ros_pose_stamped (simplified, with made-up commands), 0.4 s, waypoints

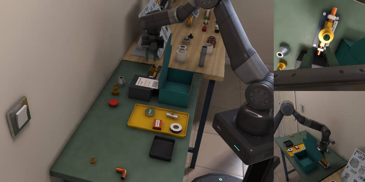R 297 -556 132, 1 0 -100, -97 25 -1, 31. Base. Camera 902 676 887, -32 -75 -58, -93 37 4
pose: {position: {x: 0.2969, y: -0.5563, z: 0.1320}, orientation: {x: -0.613, y: 0.790, z: -0.001, w: 0.004}}
gripper: {position: 0.0305}
base: {forward: 0.0000, left: 0.0000, turn_left: 0.000}

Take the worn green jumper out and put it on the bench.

pose: {position: {x: 0.2701, y: -0.5655, z: 0.0935}, orientation: {x: -0.611, y: 0.792, z: 0.001, w: 0.002}}
gripper: {position: 0.0000}
base: {forward: 0.0001, left: 0.0001, turn_left: 0.000}
